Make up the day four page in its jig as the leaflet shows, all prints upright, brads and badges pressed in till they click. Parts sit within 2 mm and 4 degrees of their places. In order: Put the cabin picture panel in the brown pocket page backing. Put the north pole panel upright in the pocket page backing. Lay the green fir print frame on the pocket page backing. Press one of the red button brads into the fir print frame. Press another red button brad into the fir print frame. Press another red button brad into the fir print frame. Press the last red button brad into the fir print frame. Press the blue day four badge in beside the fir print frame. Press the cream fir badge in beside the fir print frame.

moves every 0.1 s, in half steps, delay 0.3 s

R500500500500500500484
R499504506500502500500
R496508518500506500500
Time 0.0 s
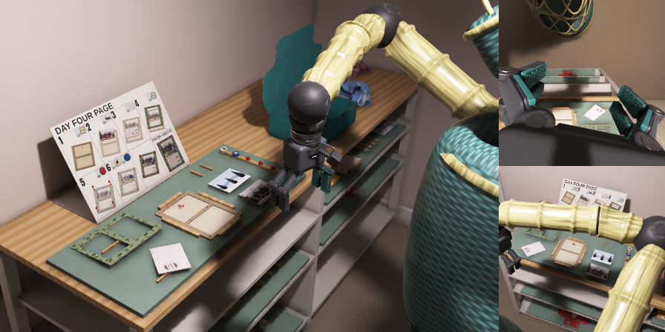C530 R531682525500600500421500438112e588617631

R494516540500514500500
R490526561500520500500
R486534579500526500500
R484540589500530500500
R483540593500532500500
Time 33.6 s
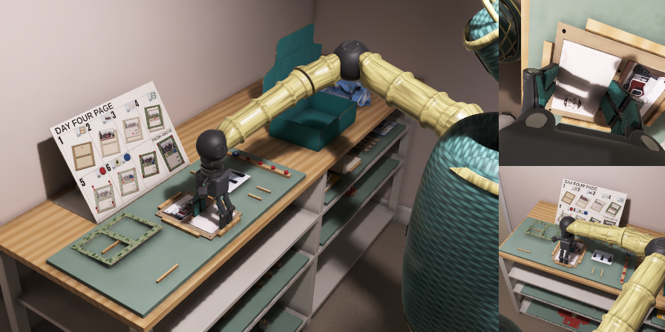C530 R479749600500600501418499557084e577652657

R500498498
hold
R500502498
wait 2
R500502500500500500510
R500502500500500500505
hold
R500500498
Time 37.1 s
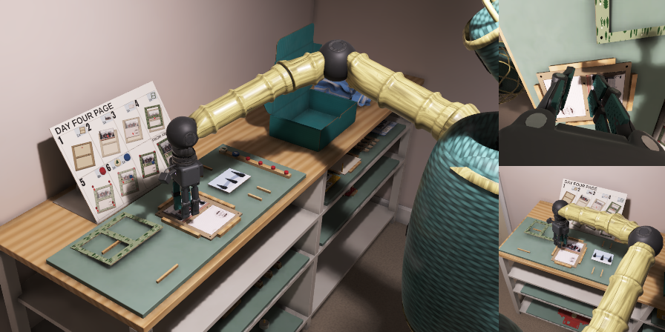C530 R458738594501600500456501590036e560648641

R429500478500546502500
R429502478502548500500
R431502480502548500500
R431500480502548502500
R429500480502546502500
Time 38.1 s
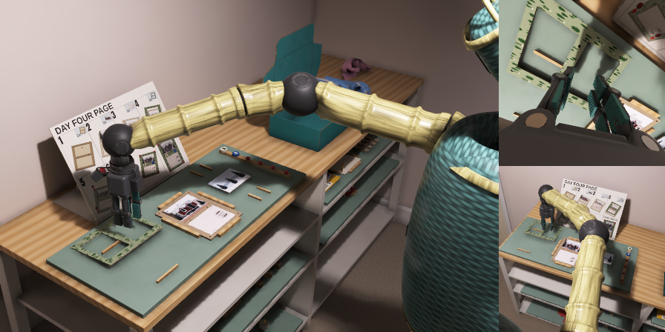C530 R419738582501600500543500590036e534660602

R492518498
R496512499
R498506498
hold
hold
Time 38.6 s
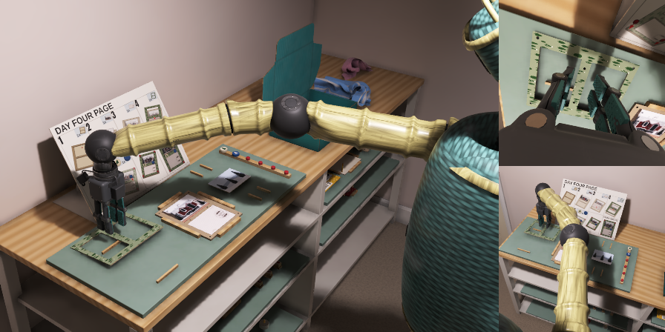C530 R412741580500600500557500582036e530666592

R502500502
hold
hold
hold
R500508500496500497500
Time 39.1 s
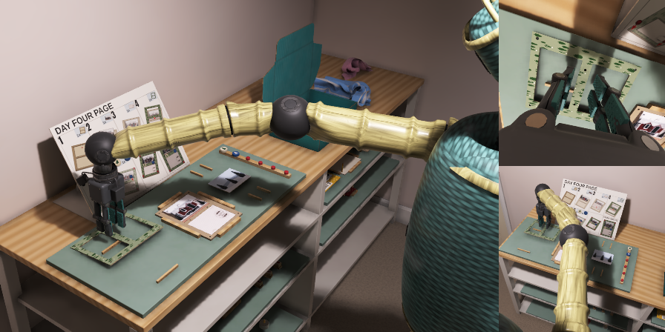C530 R412741580500600500557500582036e530666593

R500518502495500493500
R498526502496502491500
R498526502496502491500
R502520500497500493500
R502512500498500498500
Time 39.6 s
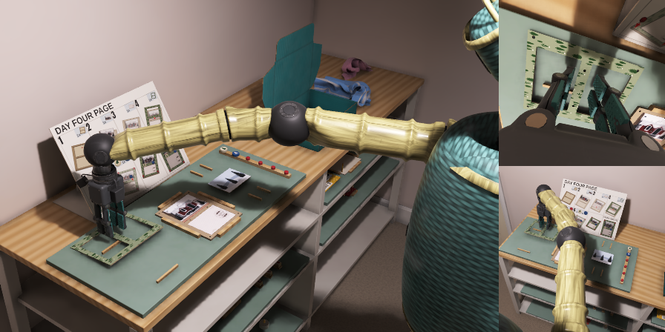C530 R412745580504600497557500582036e528672587

hold
R500500502500500500500
R498498498500500500476
hold
hold
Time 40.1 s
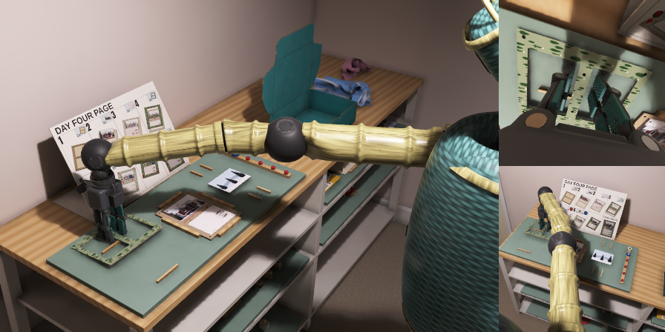C530 R412748581507600495558500582036e527676581

R502500502
hold
hold
hold
R500486500
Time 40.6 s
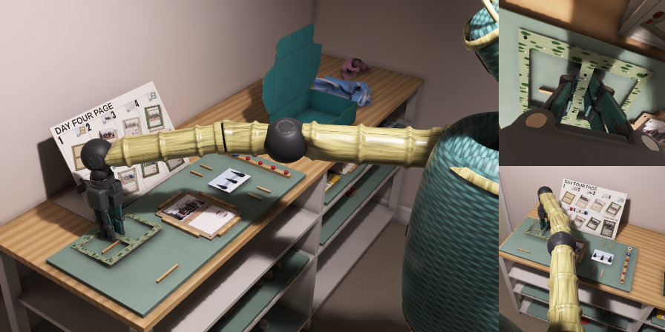C530 R412748581507600495558500582020e527676581

R502474500500498500500
R513460507500490500500
R526458511500480500500
R541468518500468502500
R551486519500458502500
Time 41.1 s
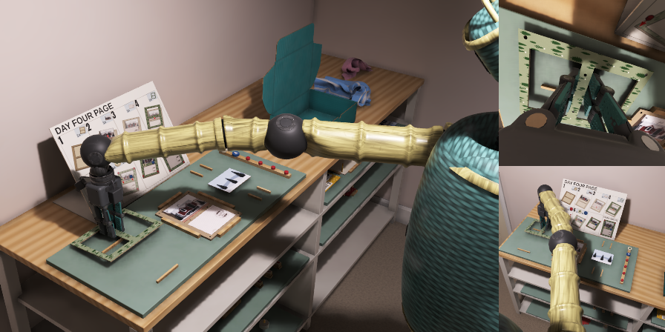C530 R413743581507600496555499584020e528672586

R559494522500452502500
R561498522500450502500
R562498527498450502500
R562498527498452500500
R560500526500452502500
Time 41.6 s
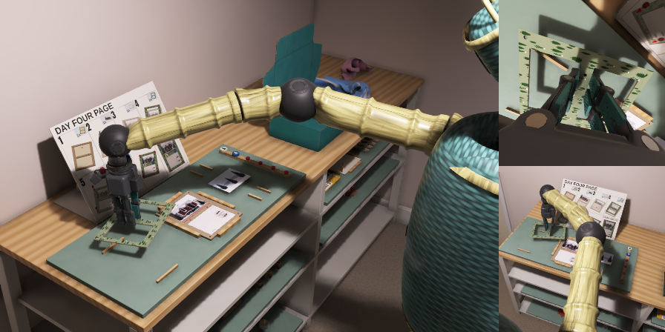C530 R426739586505600500519499598020e538659612

R558500524500450502500
R560498526498450502500
R560500526498452502500
R560500526500452502500
R559498522500452500500
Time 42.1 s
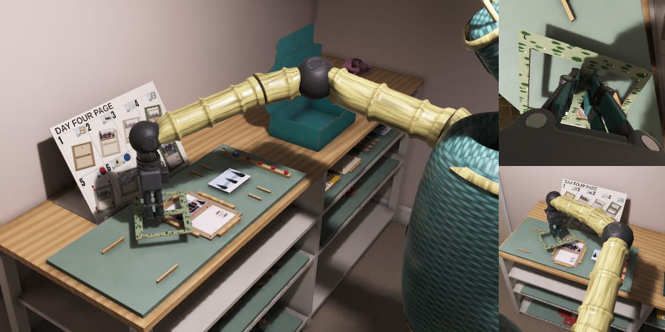C530 R443739593503600501472500596020e551653631

R559498522498452500500
R558500524498452502500
R553502523498456502500
R543504519498462500500
R530510512498474500500
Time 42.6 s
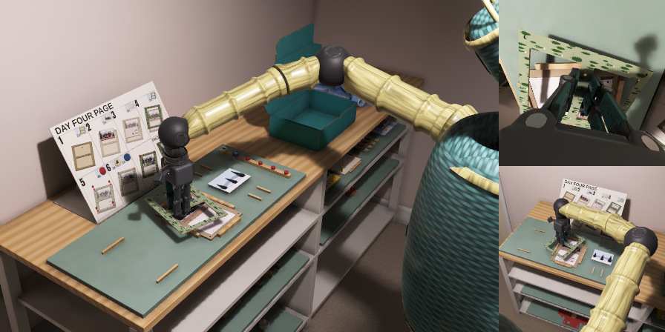C530 R459739600500600501432499573020e565650647

R517516506500486500500
R508516502
R502512500
hold
hold
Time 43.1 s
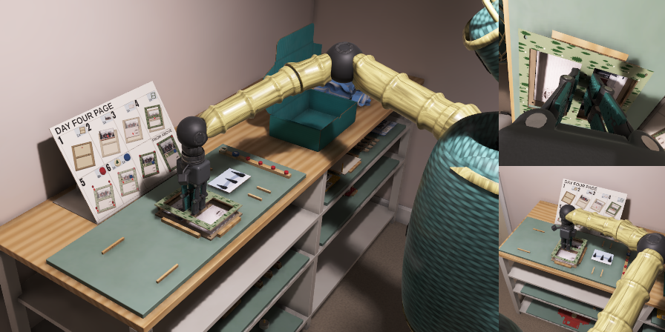C530 R467742603500600500418499557020e571652652

hold
hold
hold
R498500498
hold
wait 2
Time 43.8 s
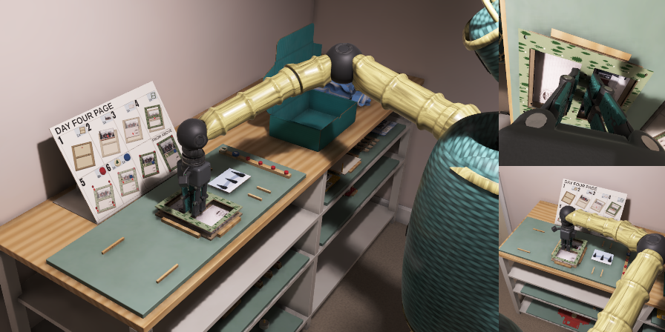C530 R466743603500600501418499558020e571652652

R500506500
R500514500
R500518498
R500518498
R500514500
R500510500
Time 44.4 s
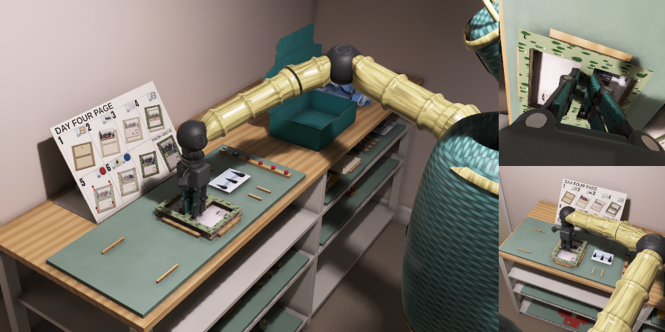C530 R466745603500600501418499558020e571653652

hold
hold
hold
R500500500500498500510
hold
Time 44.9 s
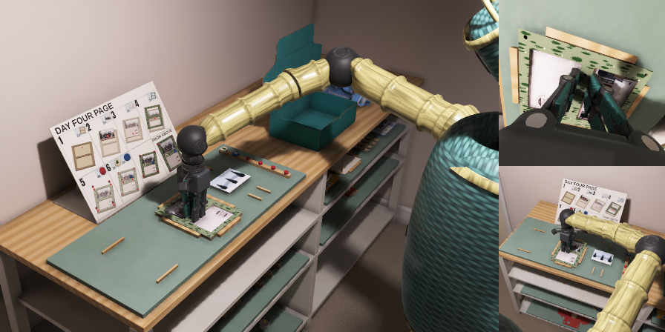C530 R466748603500600501418499558020e570655652

hold
R500500498
R500498498
R500490498
R500480500
R500476500
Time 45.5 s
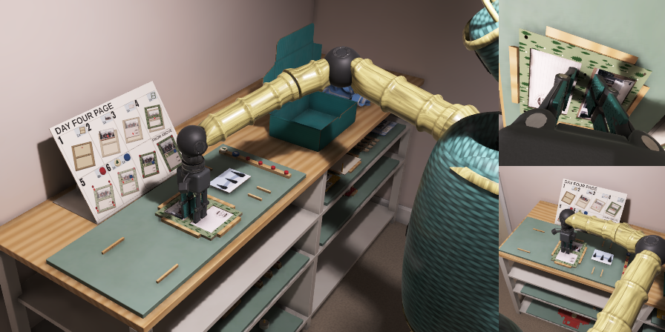C530 R466748603500600501418499557030e570655652

R500476500
R500480500
R500488500
R500494498
hold
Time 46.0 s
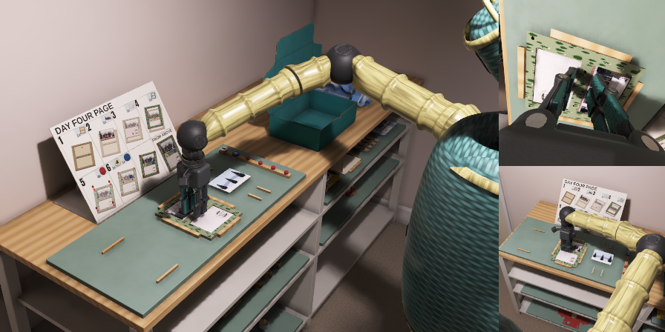C530 R466743603500600500418499557030e571652652

R498500500
hold
hold
hold
R504486501
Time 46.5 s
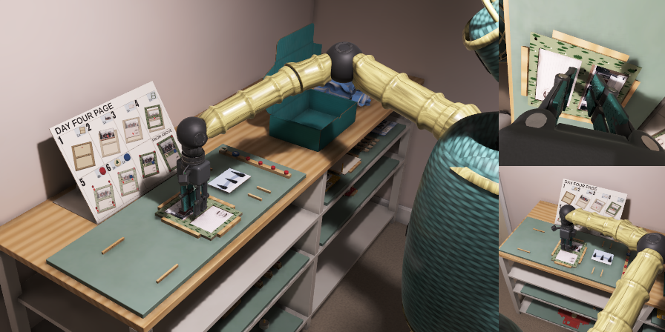C530 R466742603500600500418499557030e571651652

R509476506500500500497
R531476527
R554486548
R569492561
R577498564
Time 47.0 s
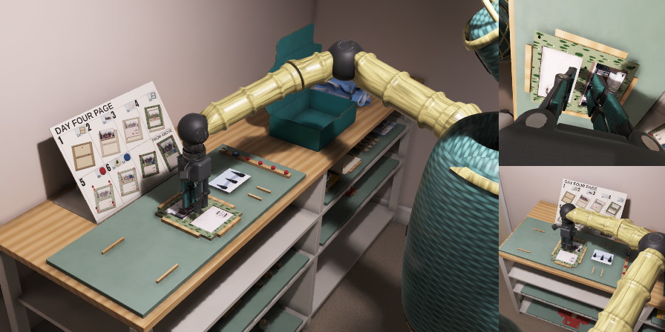C530 R469738605500600501418499557027e575649655

R580500567
R582500570
R580498569
R582500570e590504541
R580500569e594510539
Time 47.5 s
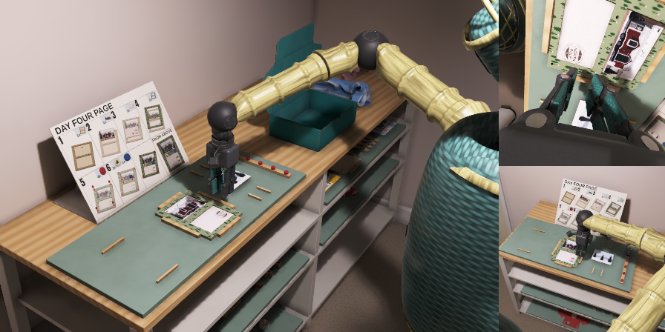C530 R488737621499600500418499557027e592647666

R580500569
R580498569
R580498567
R578500567
R578500567
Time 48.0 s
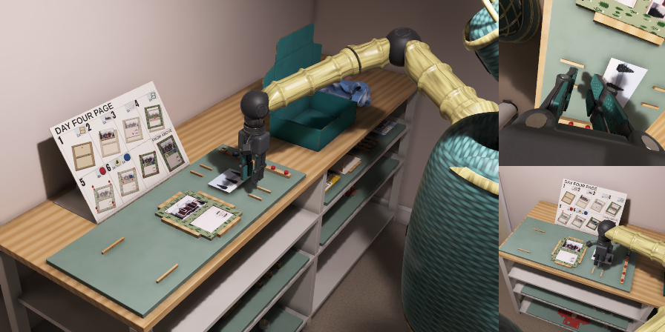C530 R511737640499600500418499557027e618648677

R573498564
R565502554
R544510535e548516506
R522516521e524514503
R509516508e506510501
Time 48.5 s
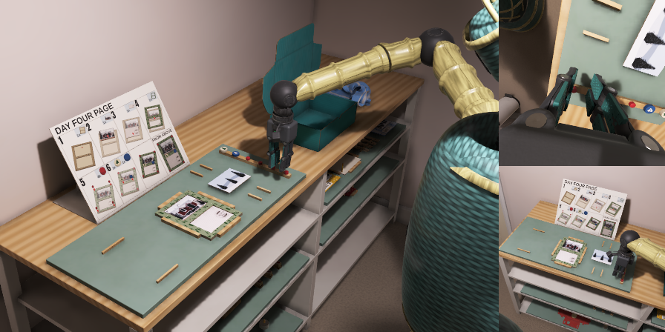C530 R534737659499600500418499557027e648650682

R502512500
hold
hold
hold
hold
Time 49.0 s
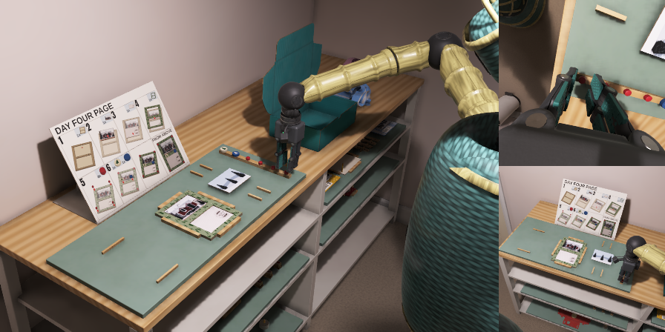C530 R537741662500600500418500557027e651652683

R498500498
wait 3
R498506500
R498514500
R500520500
R500520500
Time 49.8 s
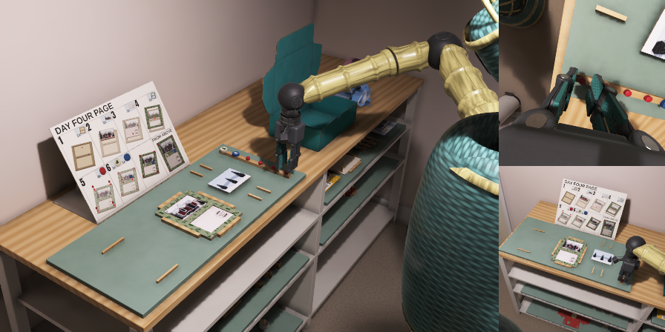C530 R537741662500600500418500557027e651652683

R500514498
R500508498
hold
hold
hold
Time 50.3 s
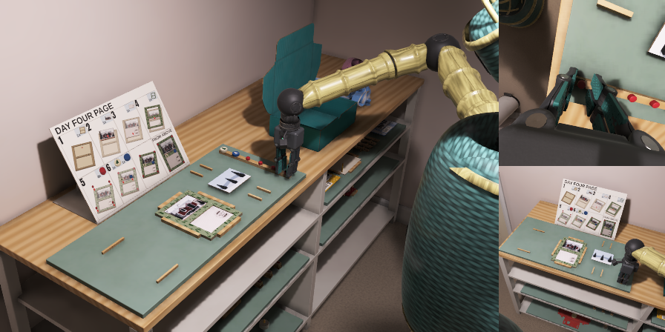C530 R537746662500600500418500557027e650654683

R498500500500500500473
hold
R500498498
hold
hold
hold
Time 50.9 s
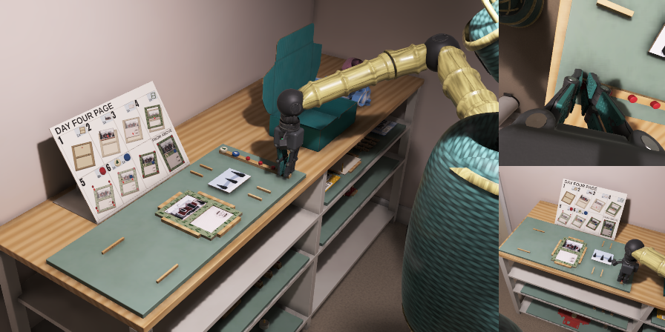C530 R537746662500600500418500557008e650654683

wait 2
R500486500
R497472495
R484460476
R470458455
R454472434
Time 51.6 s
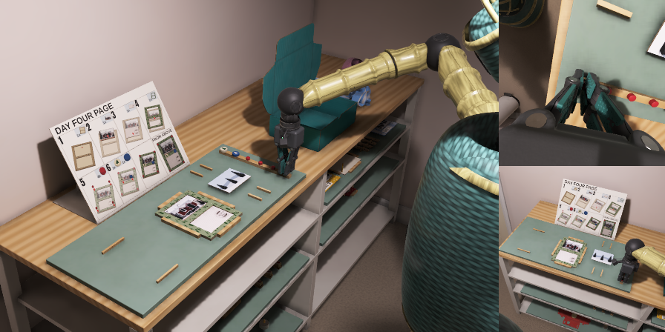C530 R536743662500600500418500557008e650653683

R443490417e424490491
R439498410
R439502410
R439500410
R439498410
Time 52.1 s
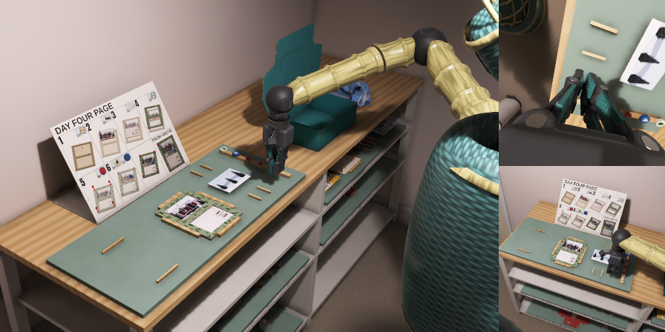C530 R524737644500600500418500557008e633648681

R440498412e412496472
R438500412e411498468
R438500412e411498464
R441500410e414498460
R440500412e415498456
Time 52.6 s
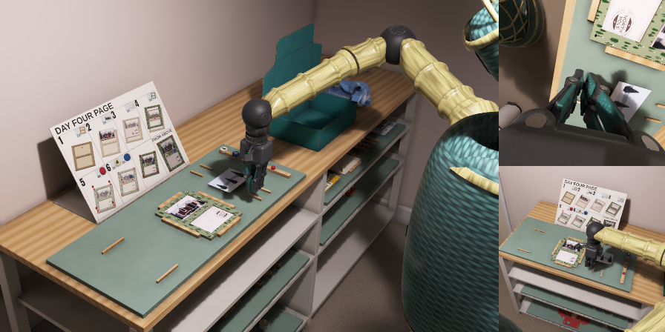C530 R506737620500600500418500557008e608645673

R440498412e416500452
R440498412e420500451
R442500413e421504447
R444502421
R453504431
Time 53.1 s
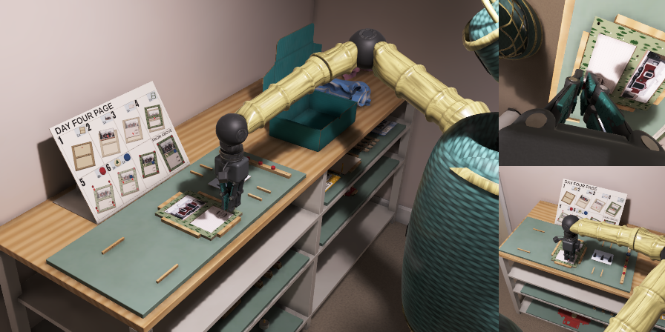C530 R489737595500600500418500557008e584645660

R469510453
R485518474
R494518491
R498514498
hold
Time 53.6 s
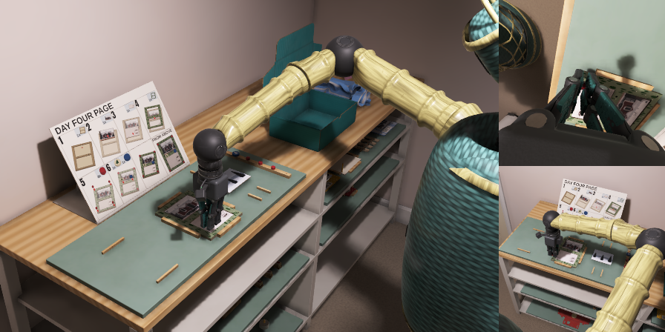C530 R479740580500600501418500557008e570647650

hold
hold
R500500502
hold
hold
hold
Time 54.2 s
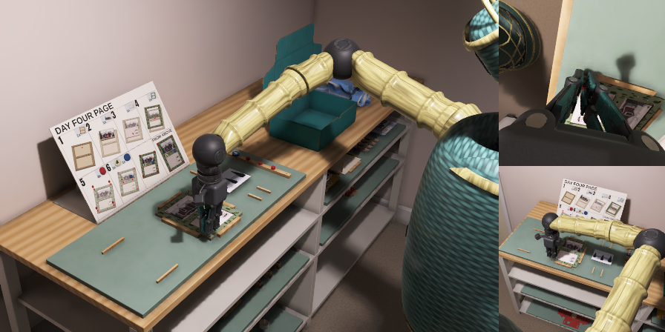C530 R478742579500600500418499557008e569648650

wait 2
R502504500
R502508498
R502510498
R500510500
R500510500
R500510500
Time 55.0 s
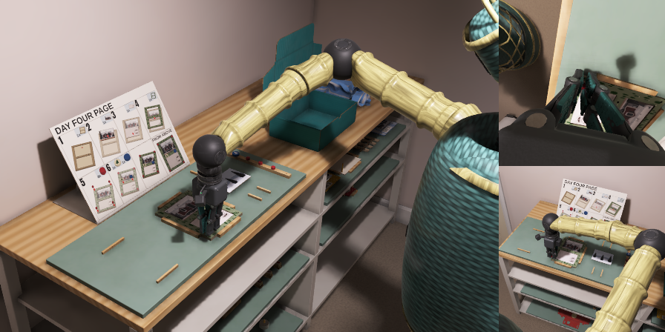C530 R479743580500600500418500557008e569648650

R500510500
R500508498
hold
hold
hold
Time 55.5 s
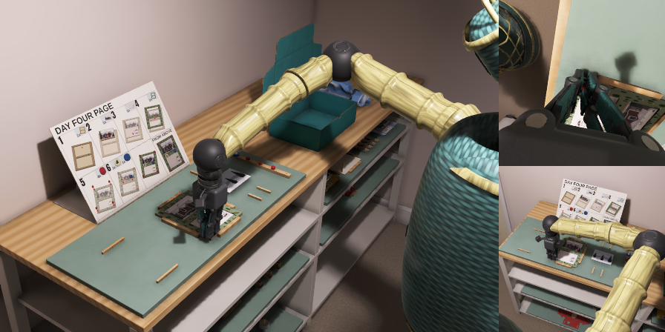C530 R479746580500600500418499557008e569650650

R500504500
R500508500
R500510500
R500512500
R500512500500500498500
hold
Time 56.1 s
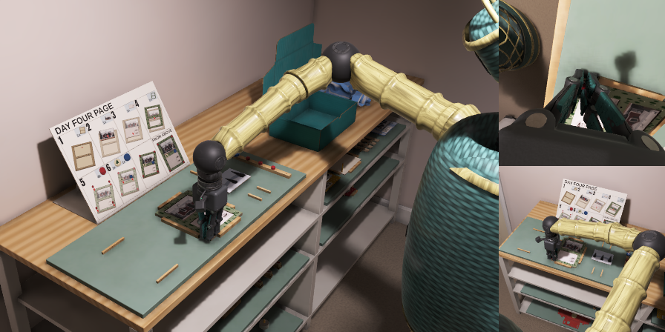C530 R479747580500600500418499557008e568650650

hold
R502506500
R502502500
hold
R500502498500500500510
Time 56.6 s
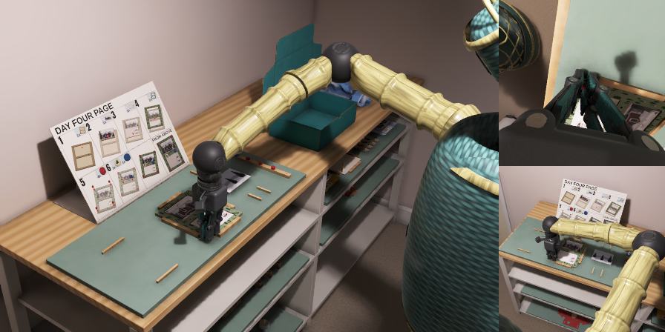C530 R479747580500600500418500557008e568650649

hold
hold
hold
R502500500
R502490500
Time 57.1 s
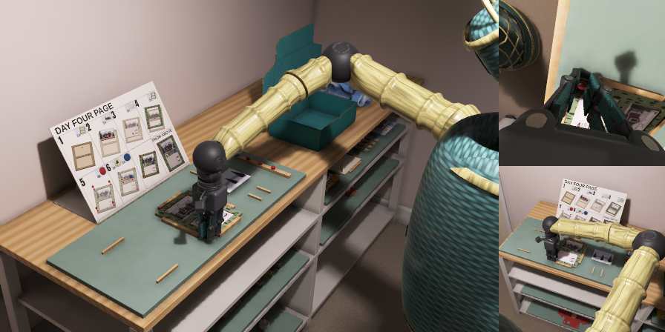C530 R479747580500600501418500557017e568650649

R502478502
R505472507
R509476514
R509486514
R506496509
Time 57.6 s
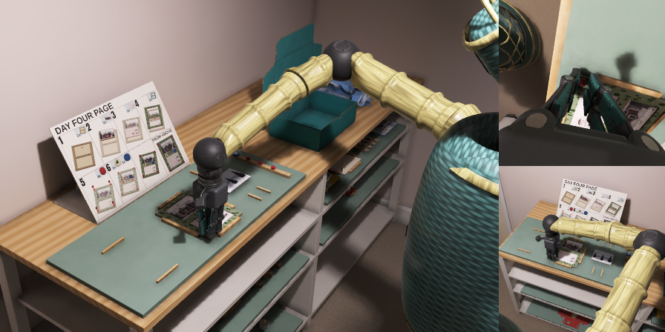C530 R479743580500600500418500557018e570648650

R503500505
hold
hold
hold
R500500498500500500482
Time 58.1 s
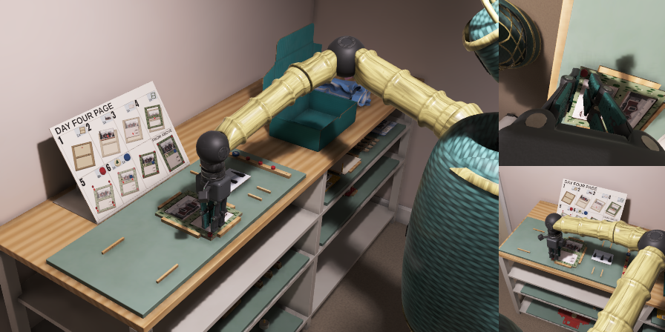C530 R481741583500600500418500557018e572647652

hold
hold
hold
hold
hold
hold
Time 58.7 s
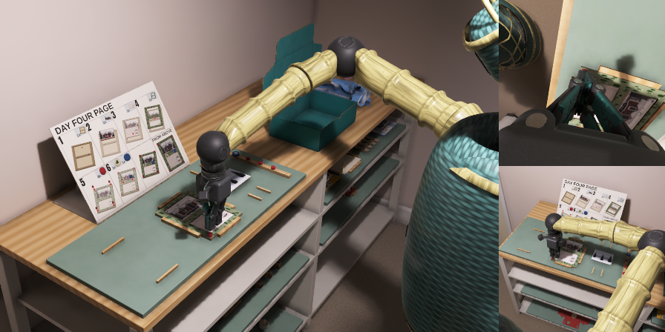C530 R481741583500600500418500557000e572647652

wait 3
R500508500
R500514500
R500518500
R498516500
R500514498
R500510498
R500512500
R500516500
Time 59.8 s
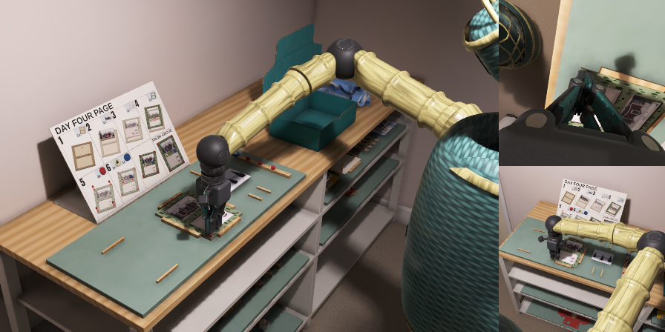C530 R481745583500600500418500557000e571649652

R500520500
R500522498
R500522498500500498500
hold
hold
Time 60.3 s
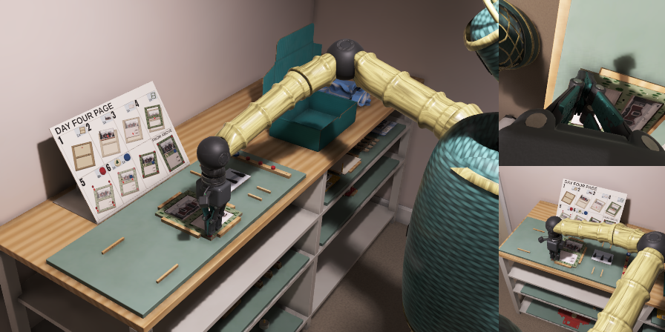C530 R481745583499600500418499557000e572649652

R500514498
R500506498
R500498498e498504500
R500490498
R500486500
R500486500
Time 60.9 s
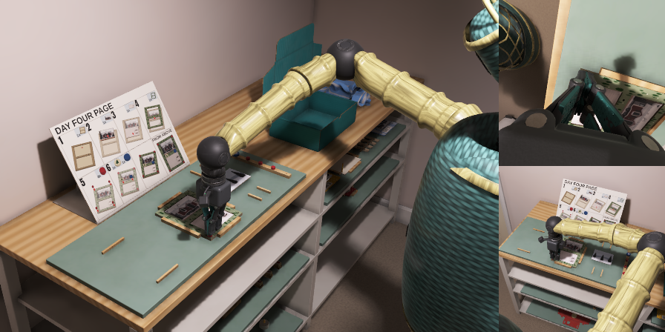C530 R481745583500600500418500557000e571650652

R500480500
R501472504500502500527
R514460523
R527458548
R538472575
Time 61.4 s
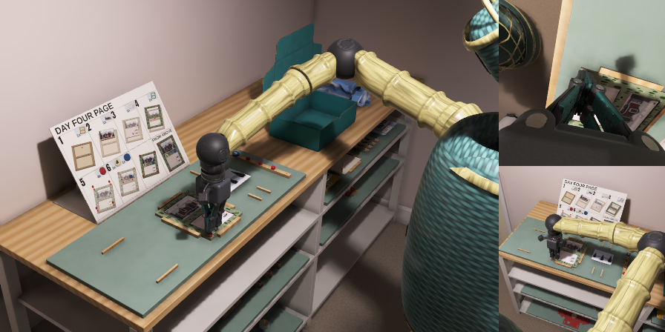C530 R481741583500600500418500557000e573647652

R545492589
R549502593
R548500595e578510548
R550498596
R550500598
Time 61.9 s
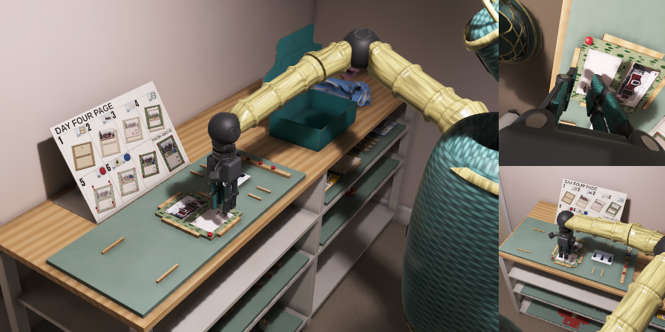C530 R490734600499600500418500558027e590644664

R550500598
R550500596
R550500594
R550500594
R548500595e575514523
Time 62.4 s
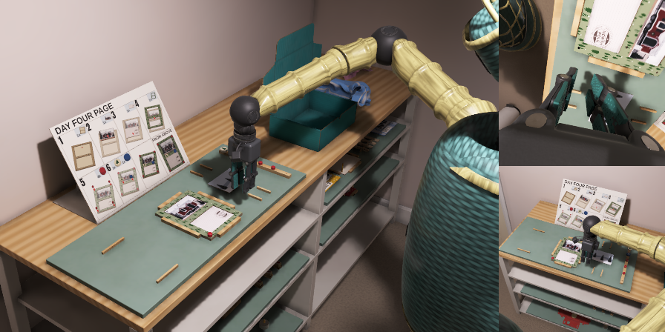C530 R504734627499600499418500558027e613645675

R548500595e575518521
R548502595
R547506591502498500500
R540524575
R530544555
